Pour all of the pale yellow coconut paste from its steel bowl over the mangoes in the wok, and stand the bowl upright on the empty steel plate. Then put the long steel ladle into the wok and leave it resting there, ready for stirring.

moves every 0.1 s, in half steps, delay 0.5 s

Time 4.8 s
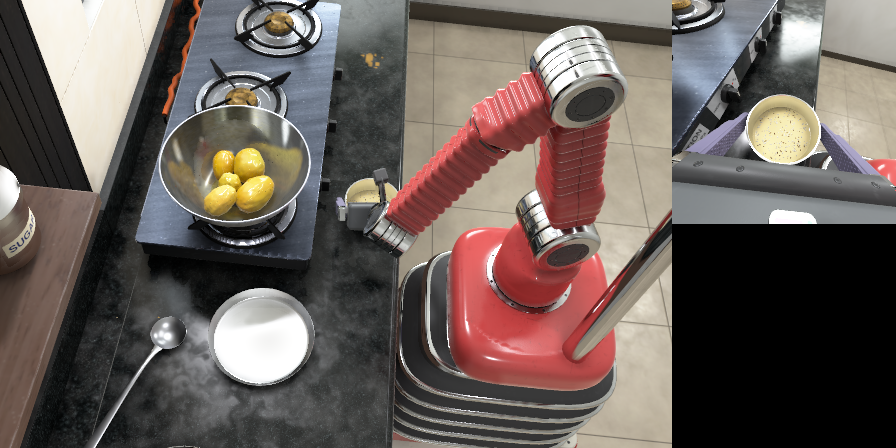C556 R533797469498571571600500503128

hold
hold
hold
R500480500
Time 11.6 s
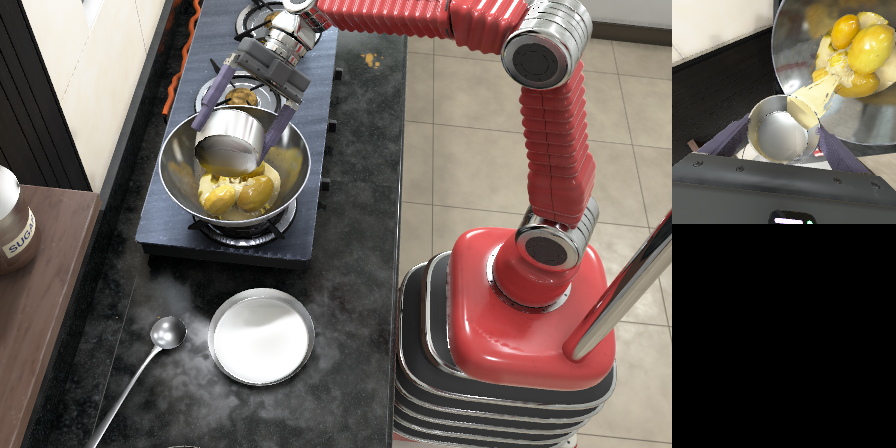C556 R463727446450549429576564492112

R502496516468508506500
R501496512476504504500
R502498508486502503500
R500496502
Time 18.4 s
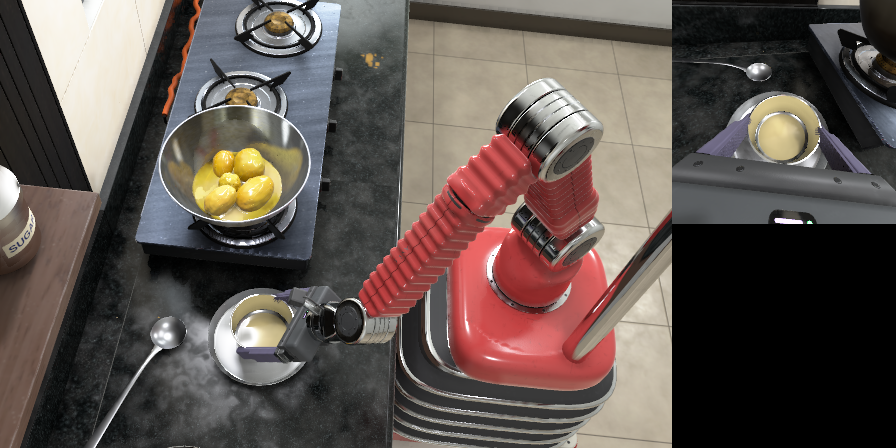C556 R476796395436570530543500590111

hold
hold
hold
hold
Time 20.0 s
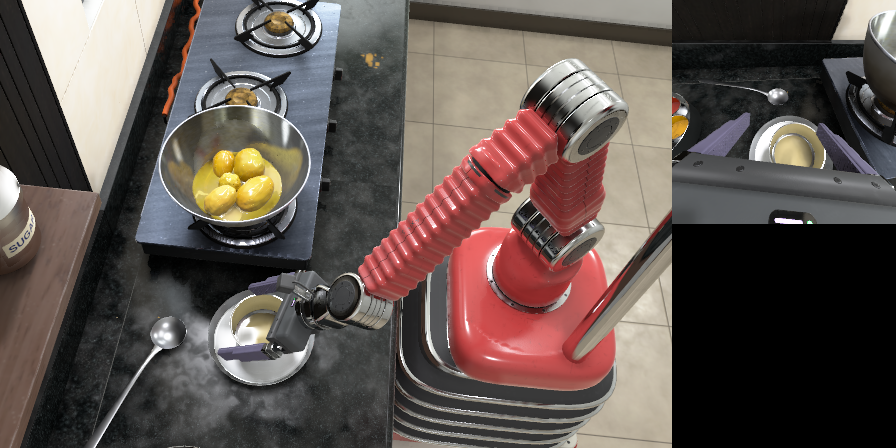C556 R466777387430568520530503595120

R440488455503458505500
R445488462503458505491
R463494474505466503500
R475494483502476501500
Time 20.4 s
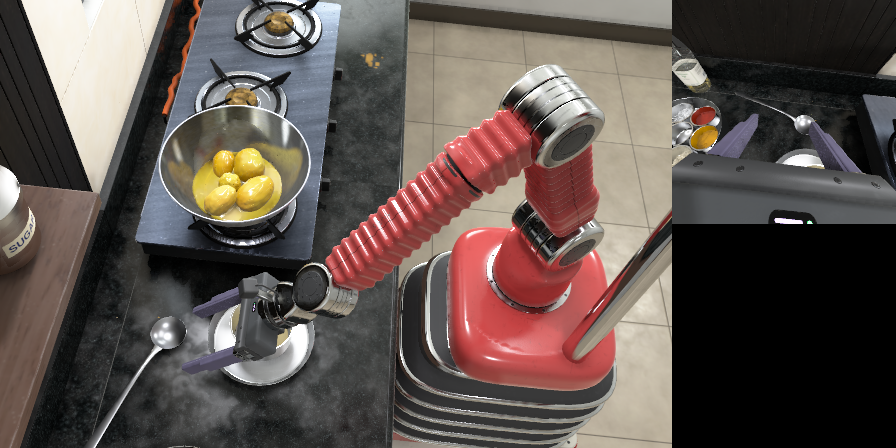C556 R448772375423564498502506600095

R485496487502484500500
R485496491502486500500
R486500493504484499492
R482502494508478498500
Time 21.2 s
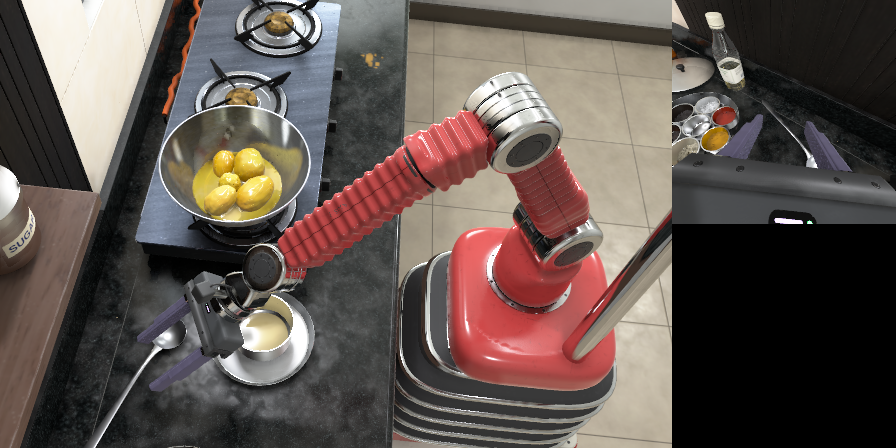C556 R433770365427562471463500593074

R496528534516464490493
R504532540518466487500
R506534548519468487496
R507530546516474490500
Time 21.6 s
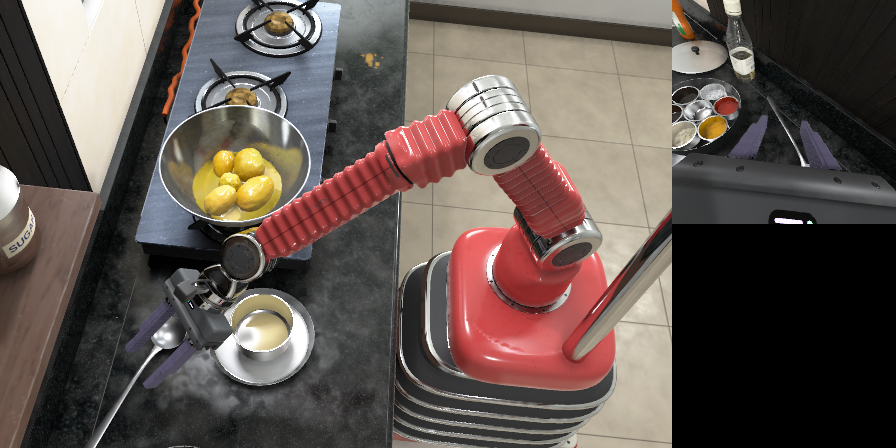C556 R429773365436566461444495583057

R507522535512482491500
R505510519507490494500
hold
R500498502
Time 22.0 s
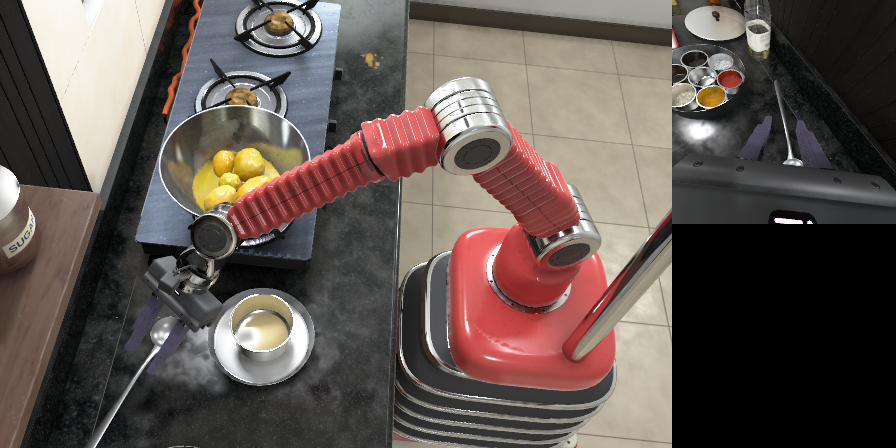C556 R429779371452576456425490566042

hold
hold
hold
hold
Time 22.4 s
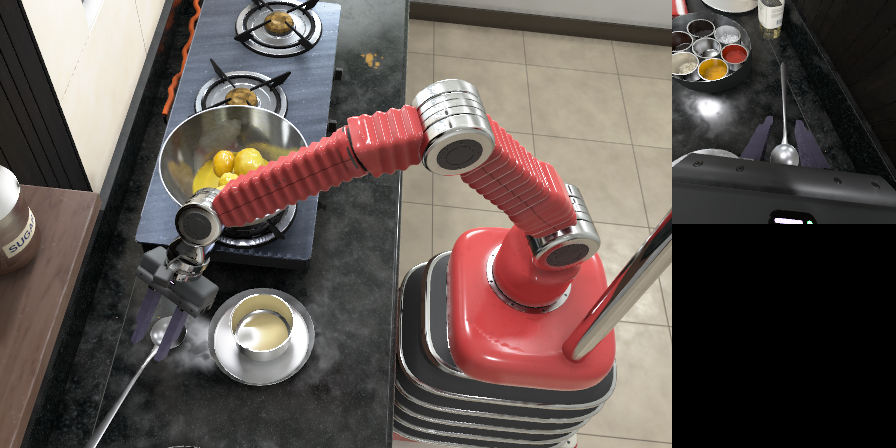C556 R430784378461581457418490556042

R493514498500500500495
R487532497500500500490
R482550494
R482552494500500502487
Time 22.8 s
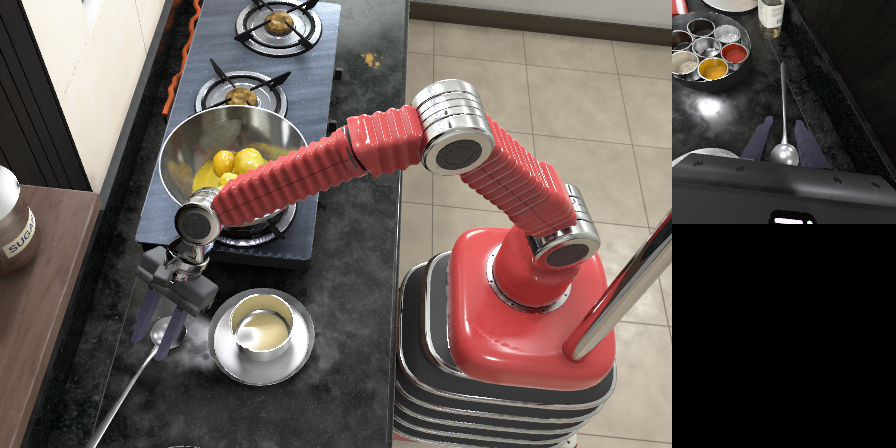C556 R429784378461581457418490556042

R484550494
R489542497500500500497
R493534498
R495526497
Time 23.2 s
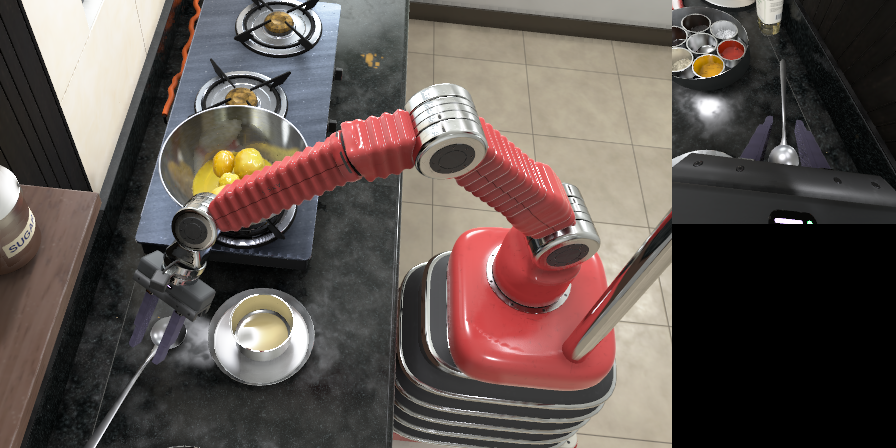C556 R428788377461582457418490556042

R498516499
hold
hold
R500496500500500500472
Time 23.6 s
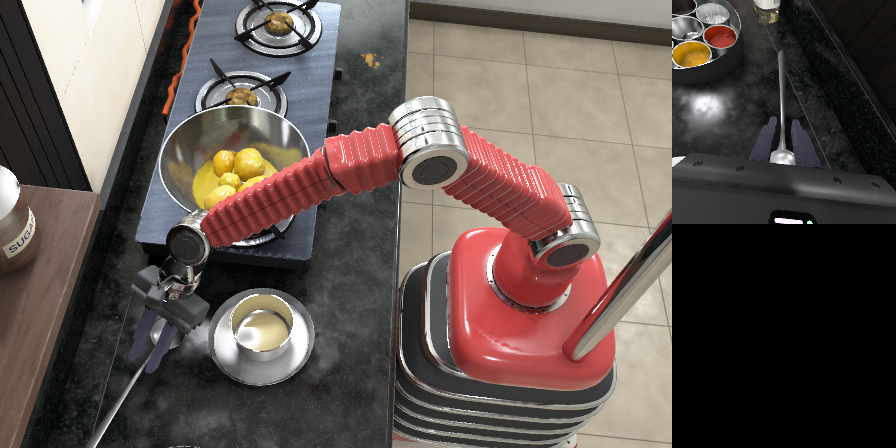C556 R425798376461582458418490556028

hold
hold
hold
hold
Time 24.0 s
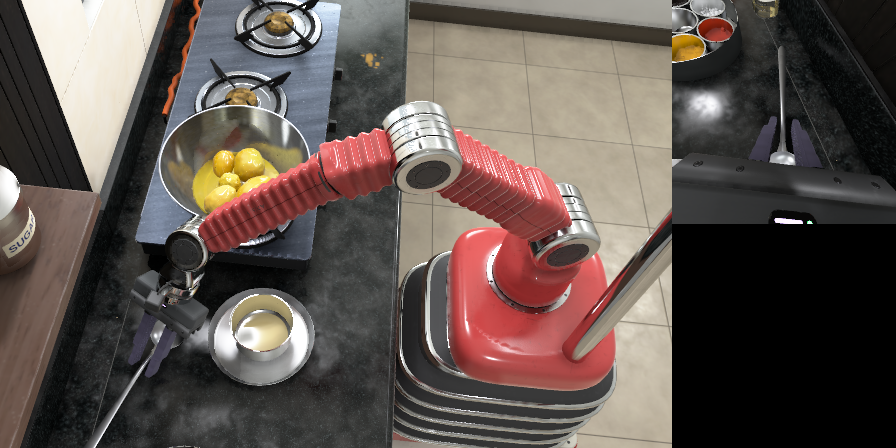C556 R424801376461582458418490556028

hold
hold
hold
hold
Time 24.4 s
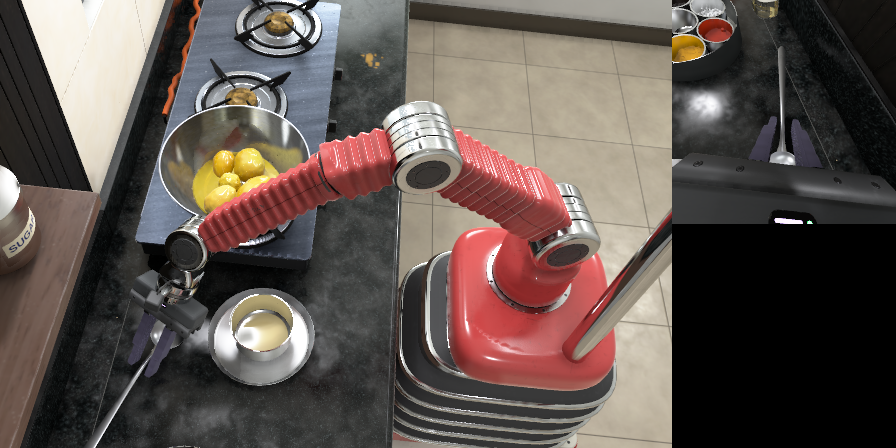C556 R424801376461582457418490556026

hold
R502494500
R502476500
R500450500
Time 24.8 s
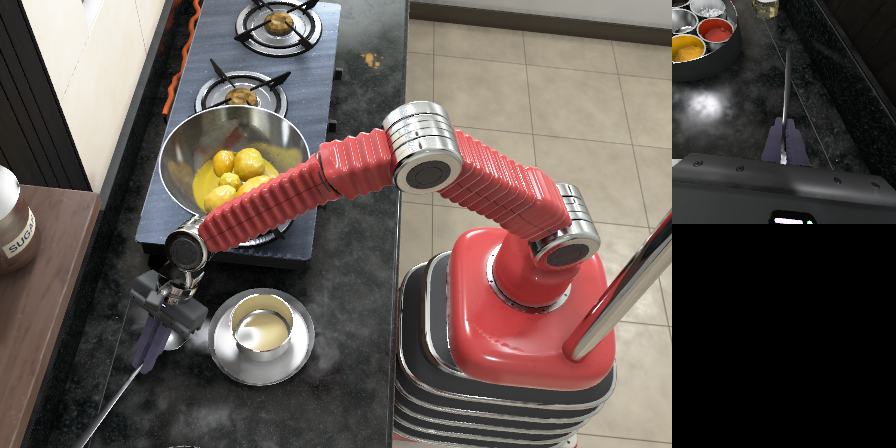C556 R424801376461582457418490556008

R500420500
R500406500
R500414500
R500438500
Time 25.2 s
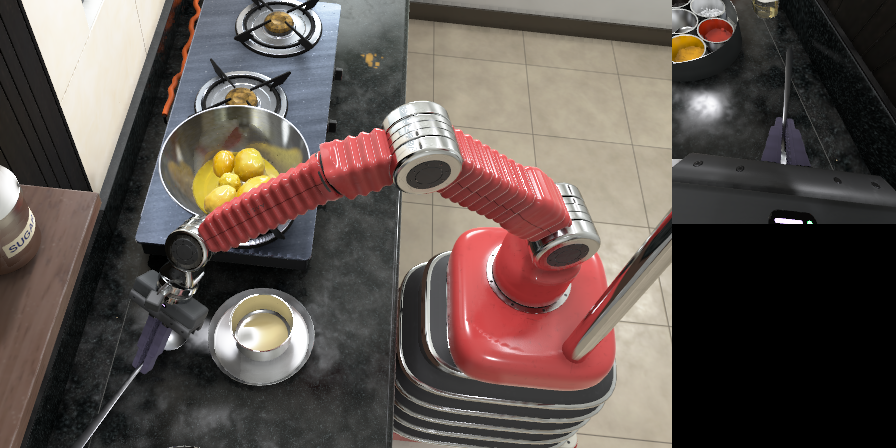C556 R424801376461582457418490556008

R502466500
hold
R500496500
hold
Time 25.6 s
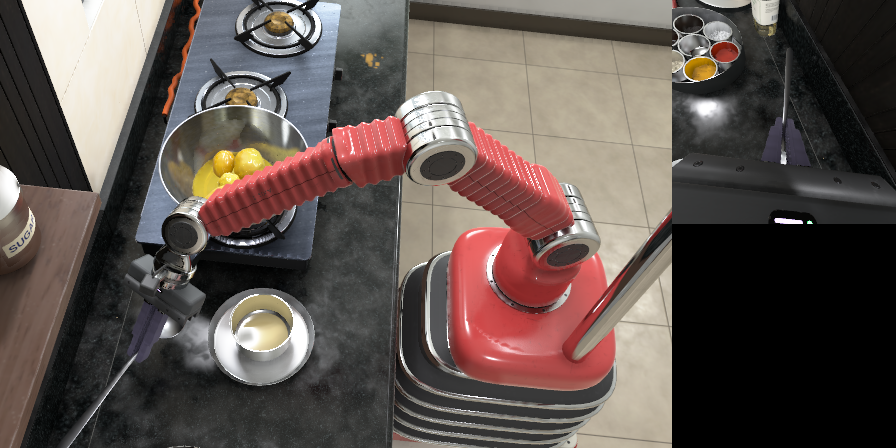C556 R424785376461582458418490556008

hold
hold
hold
hold
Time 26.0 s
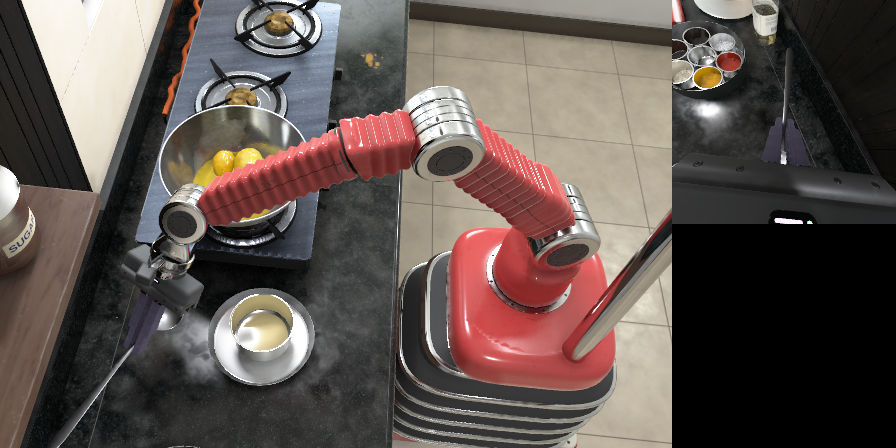C556 R424780376461582457418490556008

hold
hold
hold
hold
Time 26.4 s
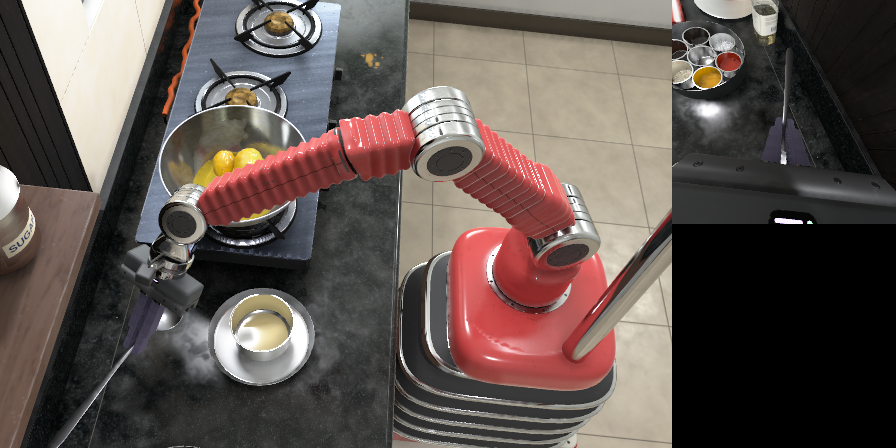C556 R424780376461582457418490556008

hold
hold
hold
hold
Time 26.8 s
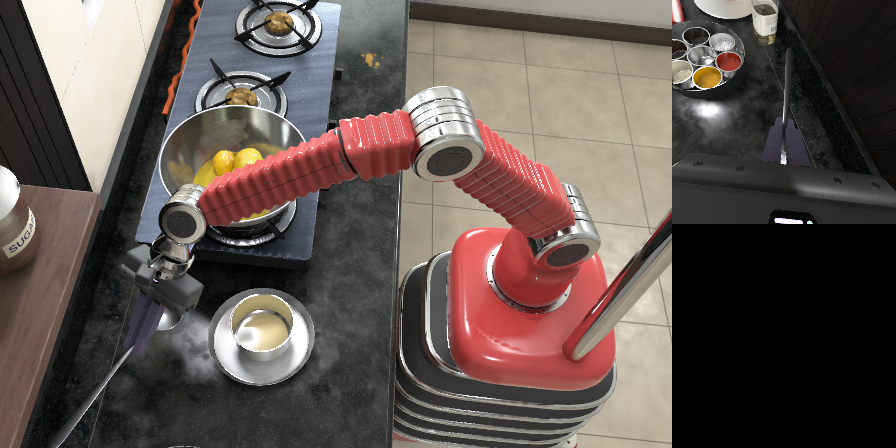C556 R424780376461582457418490556008

hold
hold
hold
hold
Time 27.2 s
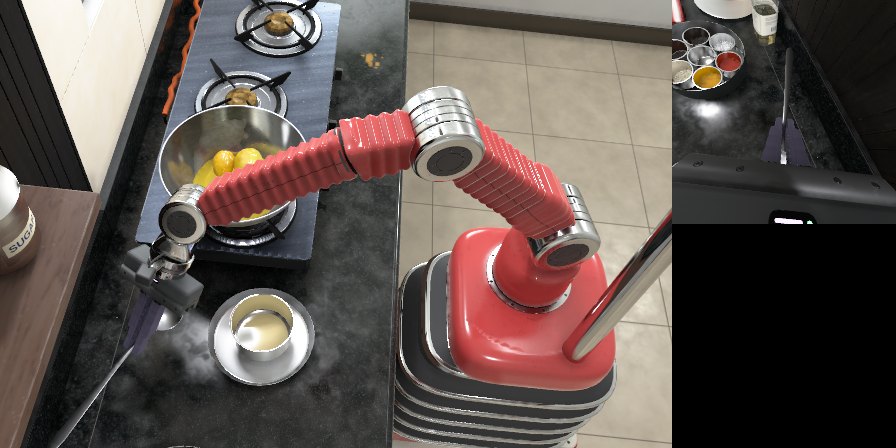C556 R424780376461582457418490556008

hold
hold
hold
hold
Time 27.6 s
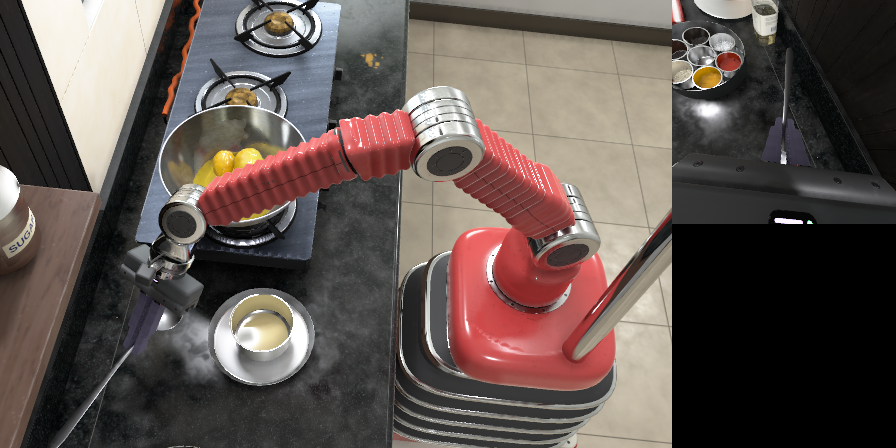C556 R424780376461582457418490556008

hold
hold
hold
hold
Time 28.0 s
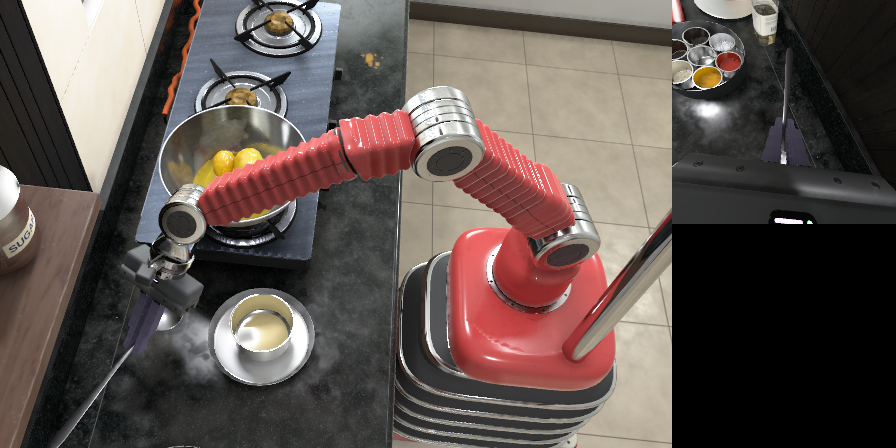C556 R424780376461582457418490556008

hold
R502474500500496500500
R502448500500494500500
R500414502499490502500
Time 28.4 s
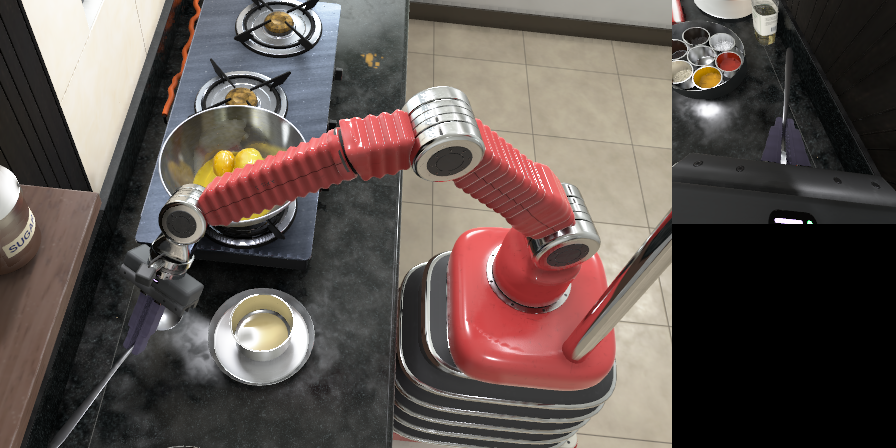C556 R424780376461582457418490556008

R503396503498488500500
R508382515498484500500
R515384527500484500500
R527398551498484500500
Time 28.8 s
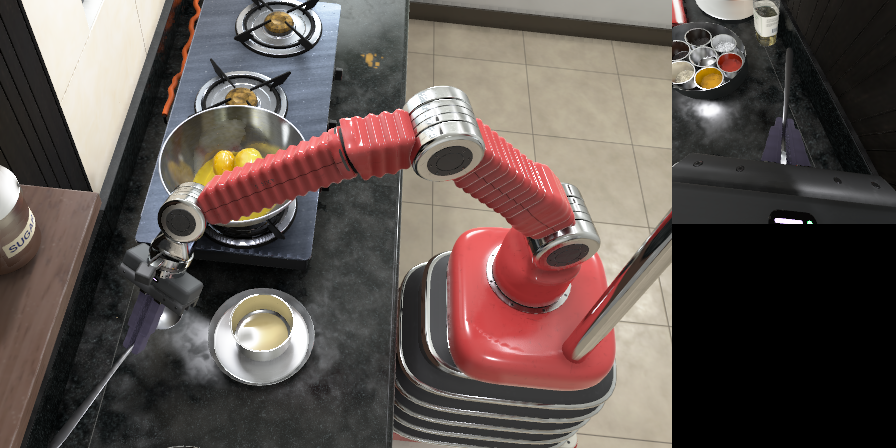C556 R424777376461581457417490555008

R536416571498484500500
R543438590498486500500
R547460600498488500500
R551478607498488499500
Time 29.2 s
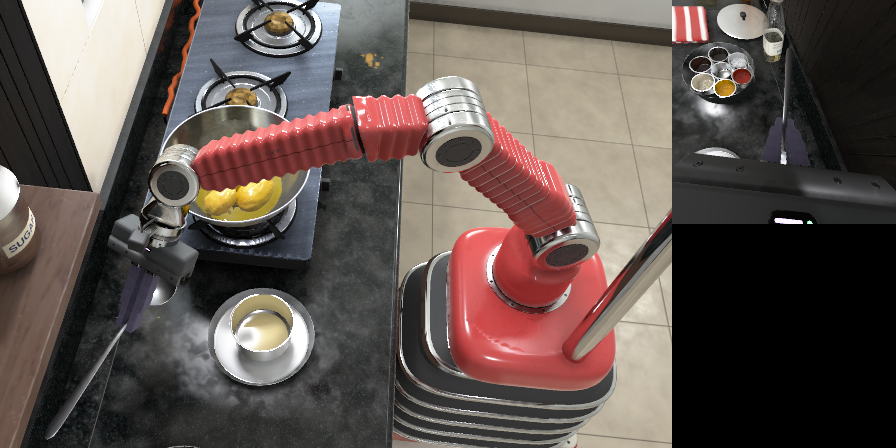C556 R425757378465581453412489547008

R551486609498488499500
R551490607500490498500
R551490609500490500500
R551492609500490500500
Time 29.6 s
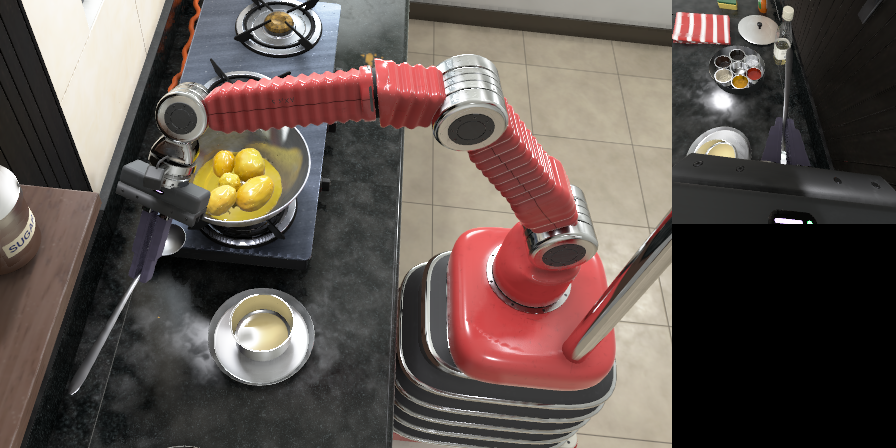C556 R432742393469580449408489538008

R551494607498490500500
R545506598494492501500
R539518585486494503500
R527534561479496505500
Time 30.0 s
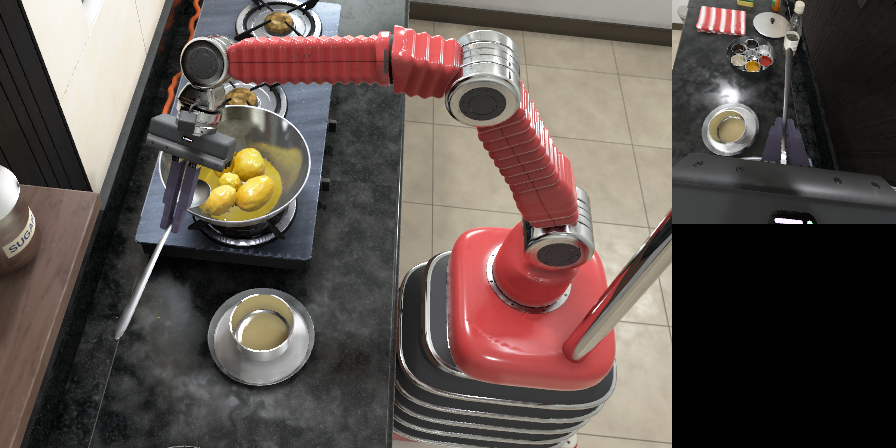C556 R442740414473580446406490532008

R517542537475498506500
R509548520477500506500
R506544515479500505500
R504536509484500504500
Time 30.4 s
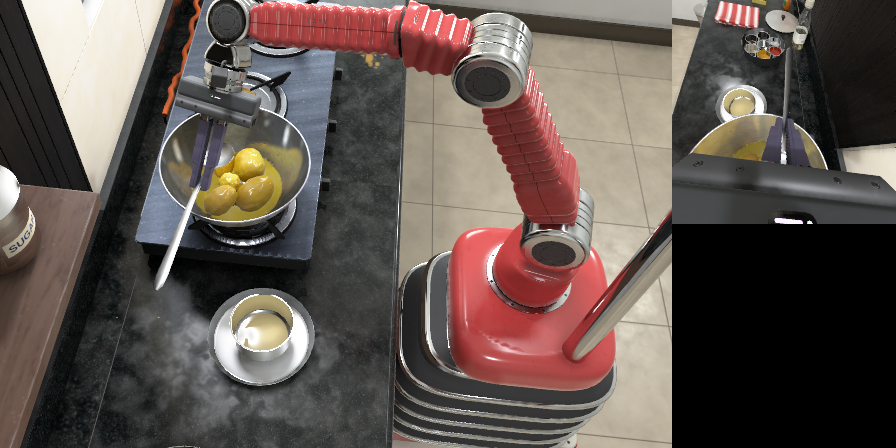C556 R452740435475578442404489526008

R503528505490500502500
R502514501
hold
hold
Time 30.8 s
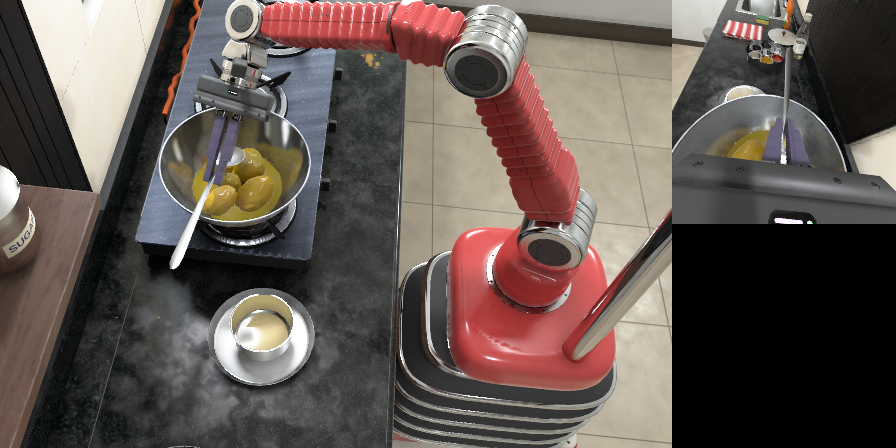C556 R455749443473567430404489527008

hold
R500496500500500500523
hold
R502498500
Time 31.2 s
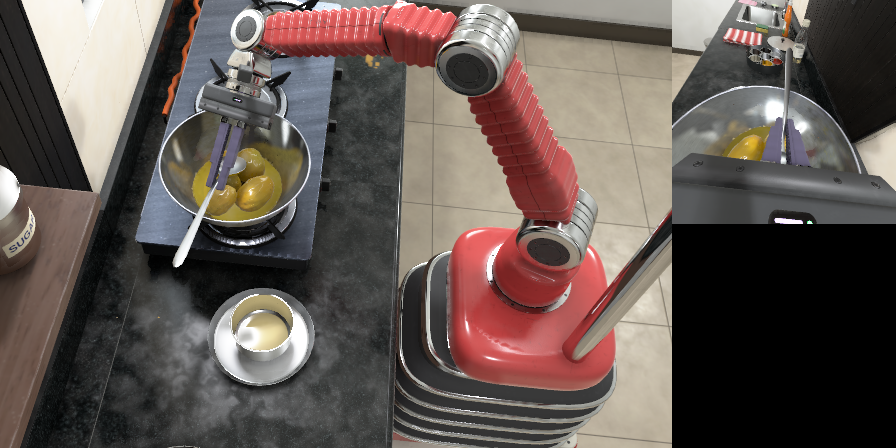C556 R455754444473562426404490527008

hold
hold
R500498500
hold
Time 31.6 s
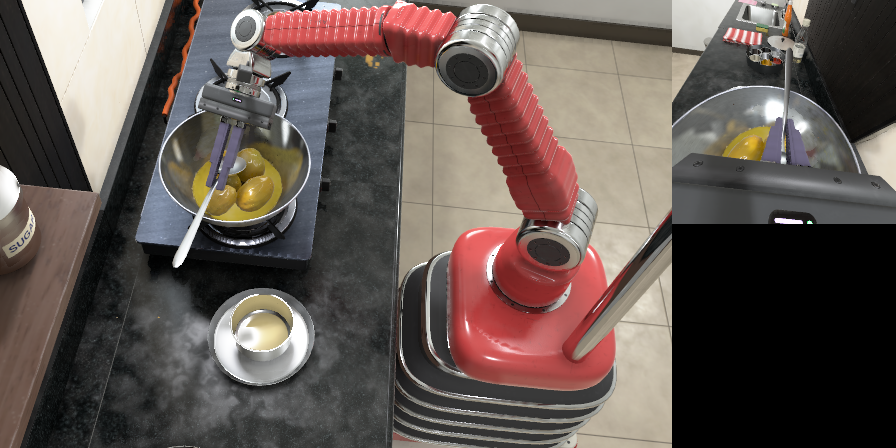C556 R455754444473562426404490527008

hold
hold
R503484505
R510466514501500498520
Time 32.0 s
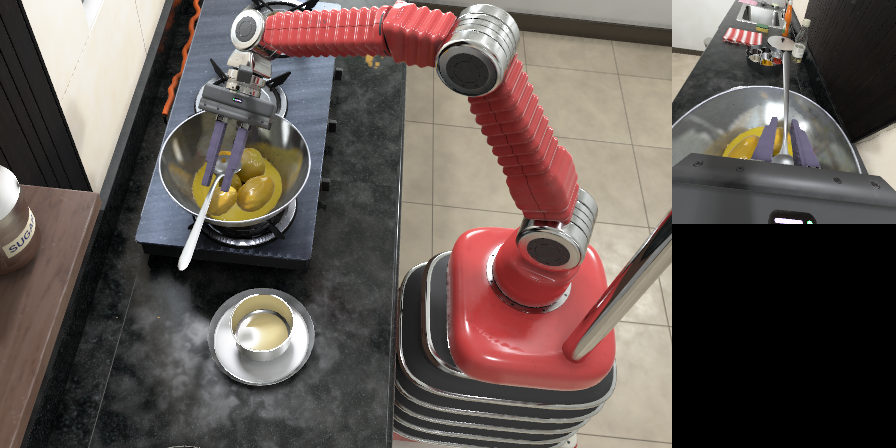C556 R455754444473562426404490527029

R523440517
R540422513503500495540
R558412502503500495540
R571410489504500493540
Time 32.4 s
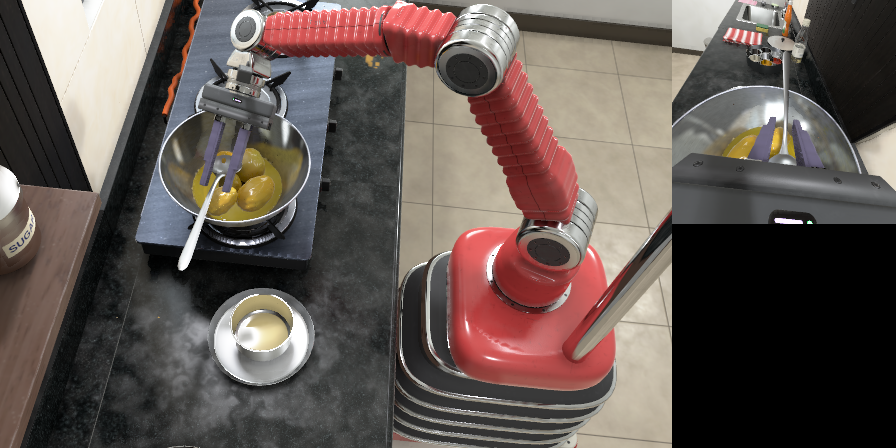C556 R455754444473562426404490527031

R578412481504498493540
R577414479504498493540
R564428484503498495540
R548444486501498496540
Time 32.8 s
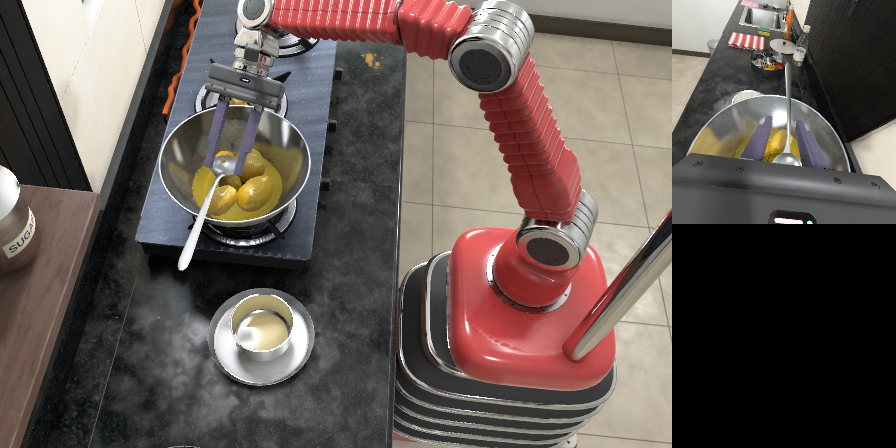C556 R461742446474564427404491527048

R529468493499500496540
R512484497500500498500
hold
hold
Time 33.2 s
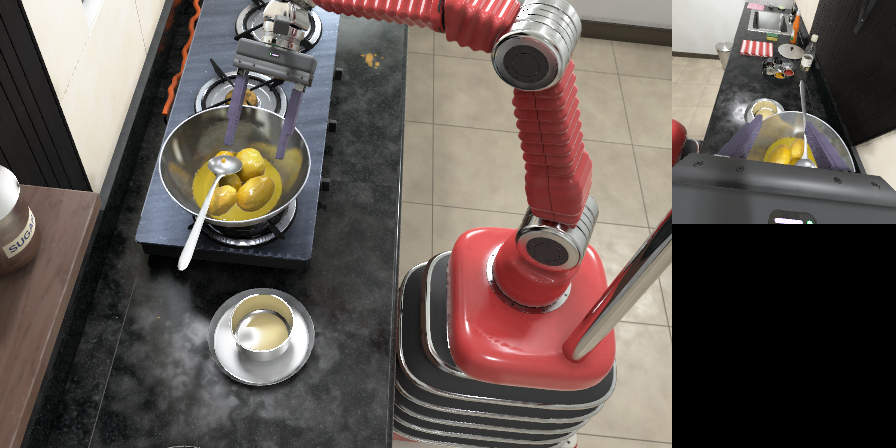C556 R476725443476567429404495527084

hold
hold
hold
hold
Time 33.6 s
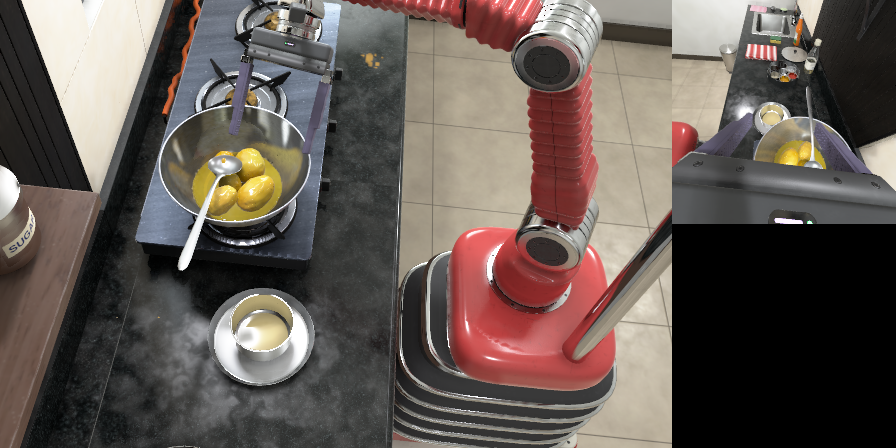C556 R481720442477567430404496527120

hold
hold
hold
hold
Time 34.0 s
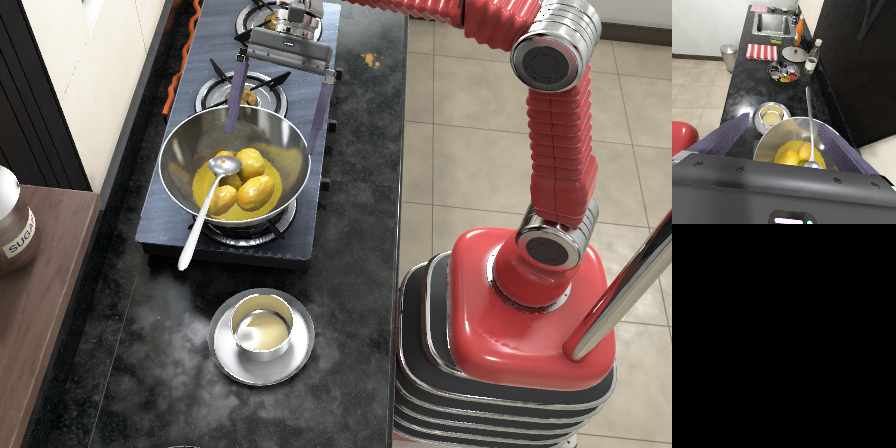C556 R481720442478567429404496527128

hold
hold
hold
hold
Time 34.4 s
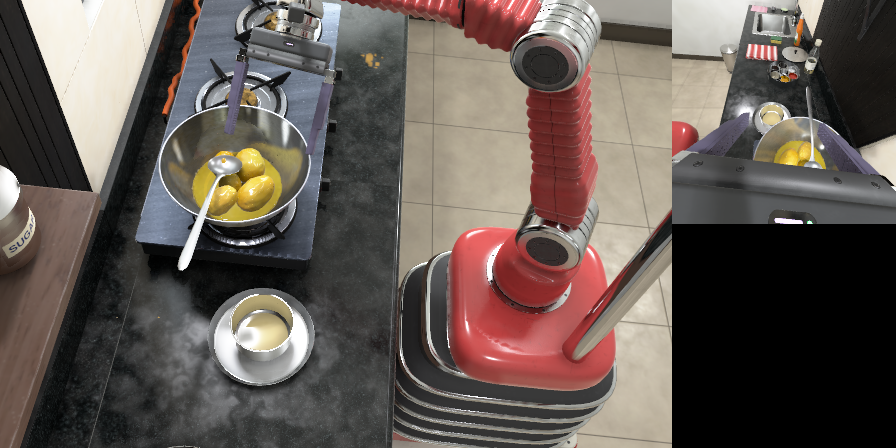C556 R481720442478567429404496527128

hold
hold
hold
hold
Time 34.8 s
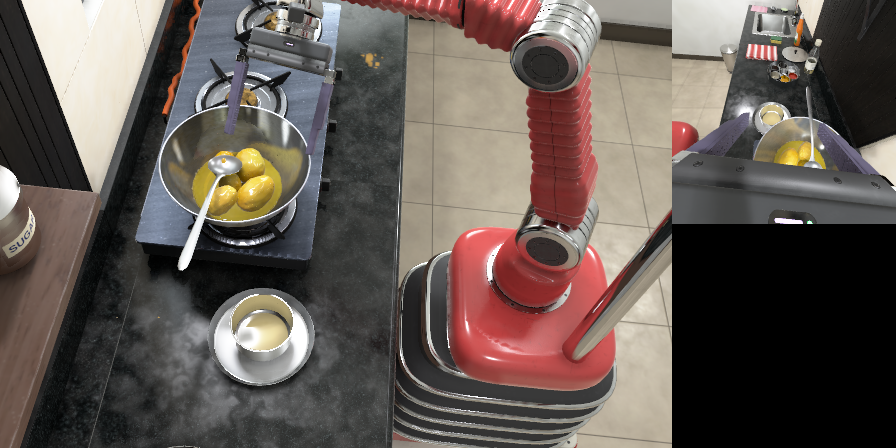C556 R481720442478567429404496527128

hold
hold
hold
hold
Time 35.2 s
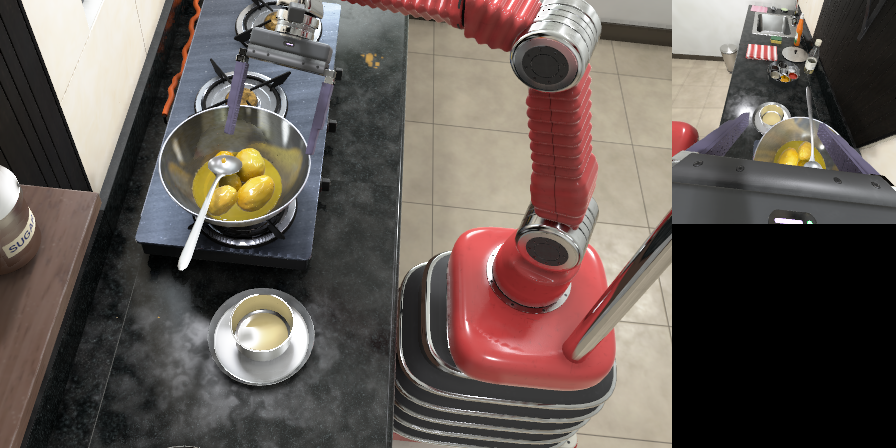C556 R481720442478567429404496527128

done
